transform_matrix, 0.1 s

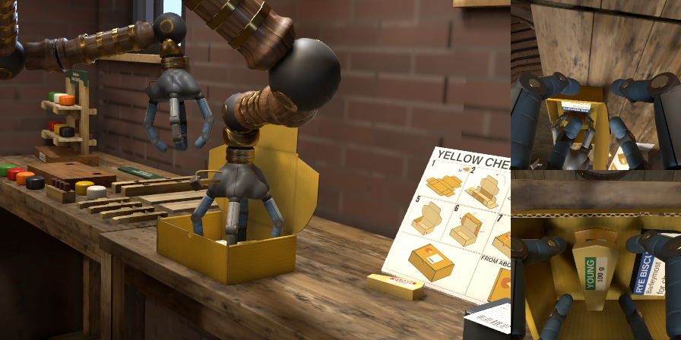R 521 35 49, 0 1 -100, 58 82 1, 112, tips 0 -67 179, 67 0 179, 0 65 179, -65 -1 179. L 521 351 227, 4 -21 -98, 49 85 -16, 65, tips 0 42 179, 43 0 178, 0 -43 178, -43 0 179. Base. Camera -165 -1270 452, 48 86 -16, 88 -48 4
right matrix: -0.815 0.579 0.001 0.521 0.579 0.815 0.005 0.035 0.002 0.005 -1.000 0.049; gripper: 0.112; thumb: 0.000 -0.067 0.179; index: 0.067 0.000 0.179; middle: 0.000 0.065 0.179; ring: -0.065 -0.001 0.179
left matrix: -0.869 0.494 0.041 0.521 0.476 0.855 -0.205 0.351 -0.136 -0.159 -0.978 0.227; gripper: 0.065; thumb: 0.000 0.042 0.179; index: 0.043 0.000 0.178; middle: 0.000 -0.043 0.178; ring: -0.043 0.000 0.179
base: 0.000 0.000 0.000

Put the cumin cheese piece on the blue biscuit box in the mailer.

right matrix: -0.815 0.579 0.001 0.520 0.579 0.815 0.005 0.035 0.002 0.005 -1.000 0.051; thumb: 0.000 -0.066 0.179; index: 0.066 0.000 0.179; middle: 0.000 0.066 0.179; ring: -0.065 0.000 0.179
left matrix: -0.869 0.494 0.041 0.521 0.477 0.855 -0.204 0.351 -0.136 -0.158 -0.978 0.227; gripper: 0.066; thumb: 0.000 0.043 0.178; index: 0.043 0.000 0.179
